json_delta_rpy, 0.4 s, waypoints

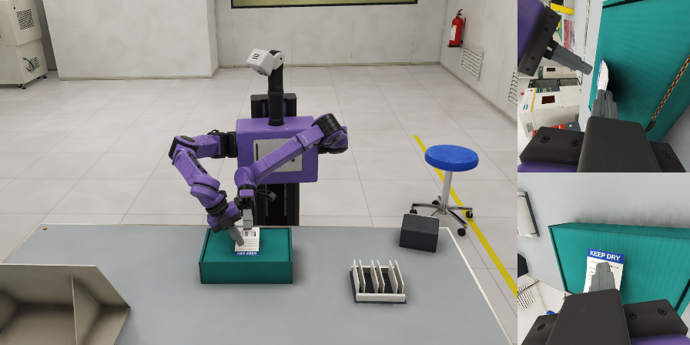R 654 -161 927, 3 45 -89, 11 -89 -45, 0. L 565 -135 920, 90 -3 -44, -44 3 -90, 0. Base. Camera 1907 -124 1744, -91 2 -42, 4 100 -3

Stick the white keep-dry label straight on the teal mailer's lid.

{"right": {"position": {"x": 0.9, "y": 13.5, "z": -32.2}, "rotation": {"roll": 0.1, "pitch": -0.2, "yaw": 0.0}}, "left": {"position": {"x": -4.1, "y": 0.9, "z": -15.5}}}
